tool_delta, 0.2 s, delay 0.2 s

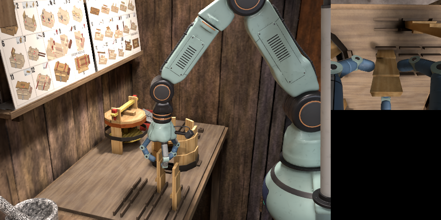R -14 556 987, -1 100 -1, -75 -1 -66, 43, tips 0 -30 132, 26 15 133, -25 15 132. Base. Camera 675, 0 35 94, 100 0 0

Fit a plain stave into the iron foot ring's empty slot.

R500500512500500500501t500500500i500500500m500499499 B500500500
